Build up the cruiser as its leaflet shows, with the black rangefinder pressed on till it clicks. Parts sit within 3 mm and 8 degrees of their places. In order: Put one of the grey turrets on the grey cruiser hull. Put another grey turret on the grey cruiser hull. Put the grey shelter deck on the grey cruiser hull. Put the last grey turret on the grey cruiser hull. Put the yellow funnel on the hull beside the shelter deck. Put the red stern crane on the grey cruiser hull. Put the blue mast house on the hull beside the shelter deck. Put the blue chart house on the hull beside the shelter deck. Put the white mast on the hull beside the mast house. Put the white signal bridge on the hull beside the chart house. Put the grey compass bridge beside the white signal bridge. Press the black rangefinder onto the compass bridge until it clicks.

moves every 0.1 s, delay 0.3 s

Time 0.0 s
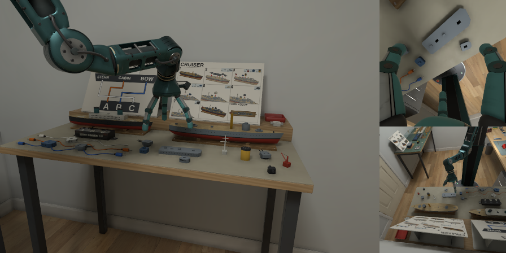C515 R482553452501600501520501402148t500416653i573542653m427542653e434498393

hold
R493497501503498497500t500506500i495497500m505497500
R482493502509494492500t500512500i490494500m510494500
R465495503516490486500t500511500i490494500m510494500
R449500504521487482500t500508500i491495500m509495500
R440505505524485482500t500506500i491495500m509495500
R439508506524485484500t500505500i491495500m509495500
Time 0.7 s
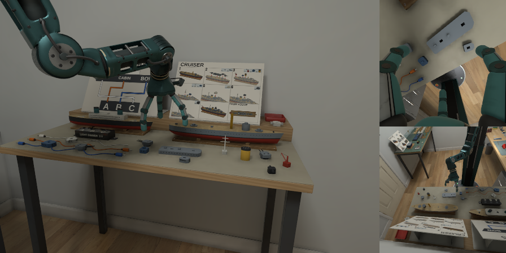C515 R475551453512598514529511405130t500427653i563537653m437537653e423503385

R441512507520485489500t500506500i491495500m509495500
R443514507514485494500t500507500i491495500m509495500
R444516508505485499500t500508500i490494500m510494500
R444516509495484503500t500508500i490494500m510494500
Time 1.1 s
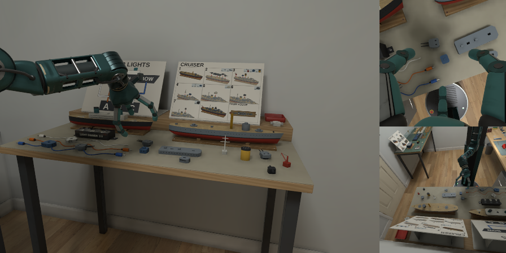C515 R450553457526583549553530421109t500434653i553530653m447530653e400507365

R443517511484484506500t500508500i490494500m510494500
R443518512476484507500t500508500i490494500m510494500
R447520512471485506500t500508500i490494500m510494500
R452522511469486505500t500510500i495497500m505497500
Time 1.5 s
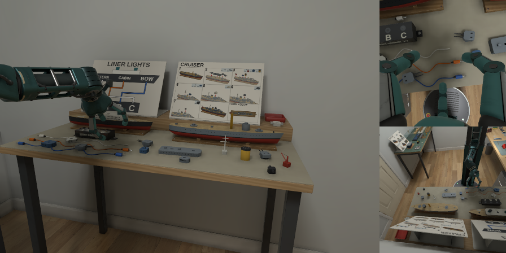C515 R425560460512586549569528433084t500445653i541524653m459524653e400507362

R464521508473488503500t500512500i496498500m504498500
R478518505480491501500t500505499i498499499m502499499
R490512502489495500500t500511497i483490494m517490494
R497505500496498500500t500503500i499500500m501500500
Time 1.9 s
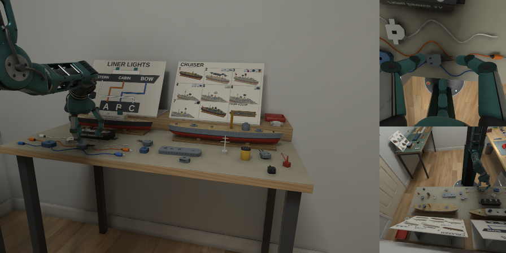C515 R404570464500599510581506442062t500457653i533519653m467519653e406506383

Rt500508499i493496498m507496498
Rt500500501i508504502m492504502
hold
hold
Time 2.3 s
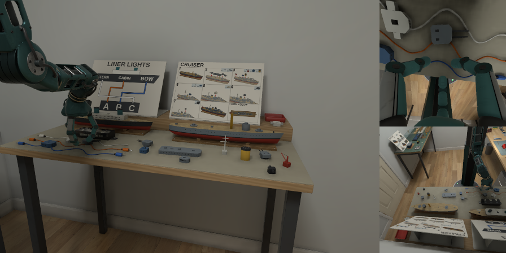C515 R401573464501600500584499445046t500465652i525515651m475515651e407505390

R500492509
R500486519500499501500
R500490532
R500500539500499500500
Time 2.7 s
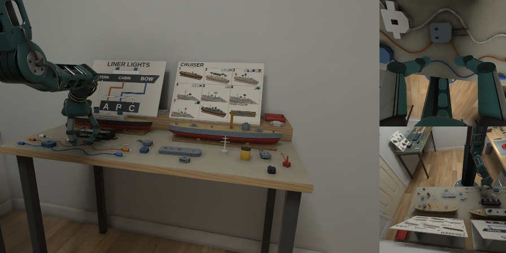C515 R401572465500600500584500445055t500464652i531518652m469518652e407504391

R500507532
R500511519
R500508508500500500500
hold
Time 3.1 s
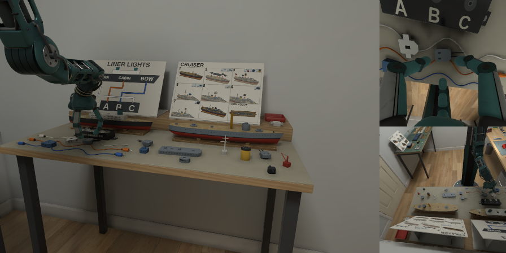C515 R401571479500600500585500447055t500464652i531518652m469518652e408499406

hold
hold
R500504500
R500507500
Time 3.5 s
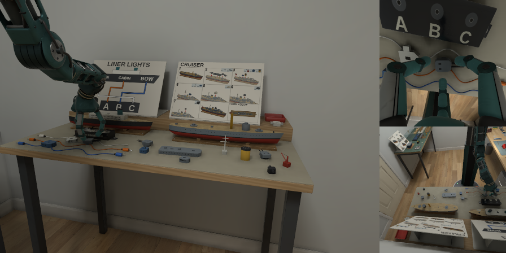C515 R401573481500600500585500447055t500464652i531518652m469518652e409497409

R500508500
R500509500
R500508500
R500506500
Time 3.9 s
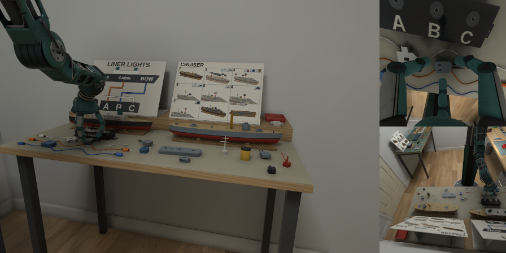C515 R401576481500600500585500447055t500464652i531518652m469518652e409497409

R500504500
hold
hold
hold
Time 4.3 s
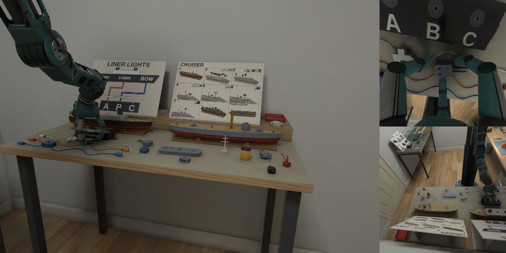C515 R401578481500600500585500447055t500464652i531518652m469518652e409496411

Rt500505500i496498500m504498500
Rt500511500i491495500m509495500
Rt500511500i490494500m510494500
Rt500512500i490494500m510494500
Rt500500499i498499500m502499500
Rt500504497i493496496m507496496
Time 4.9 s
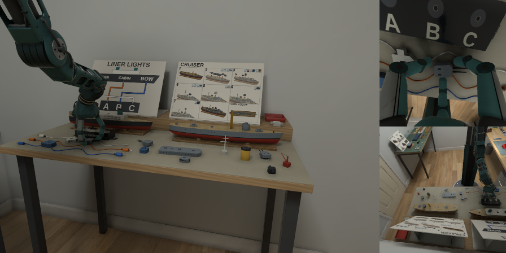C515 R401578481500600500585500447042t500472652i526515652m474515652e409496411

Rt500510494i486492492m514492492
Rt500514494i482490490m518490490
R500493500502499500500i483490492
R500482499505498500500i484491492
